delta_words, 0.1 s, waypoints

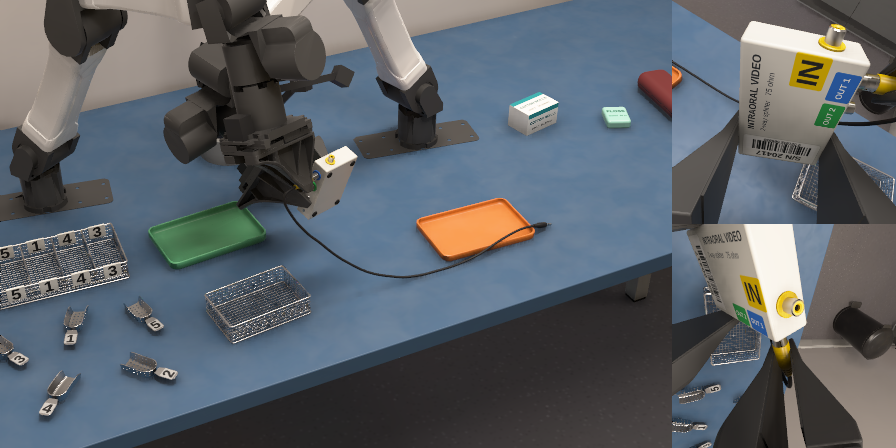R -47 784 1167, 19 94 -30, 73 -33 -60, 10. L -28 830 1218, 62 52 -59, -66 -6 -75, 60. Camera 1792, -1 59 81, 100 1 0

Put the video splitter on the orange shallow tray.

R left 2 down 1 near 1 cw 1 close 10 L left 1 down 1 near 2 tipnear 1 cw 1 tipright 1 close 10
